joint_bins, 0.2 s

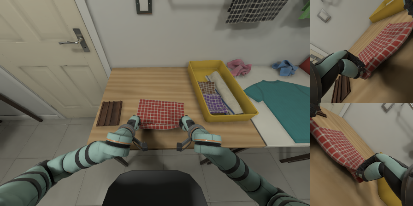R joints 10 31 -37 140 25 -101 77, 365 -131 49, 21 6 -97, 97 9 22, 0, tips 15 38 103, 18 47 105, 4 42 103. L joints 25 32 -53 137 28 -113 98, 366 80 52, 22 -5 -97, -97 9 -22, 0, tips 11 -41 101, 18 -47 105, 3 -46 104. Torso joints 235. Base. Head 0 46. Camera 127 -1 552, 60 0 -80, 0 -100 0

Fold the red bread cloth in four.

125 128 127 132 125 127 129 0 128 128 128 128 128 128 128 128 128 126 127 127 132 126 124 129 0 128 128 128 128 128 128 128 128 128 128 129 128 128 128 128
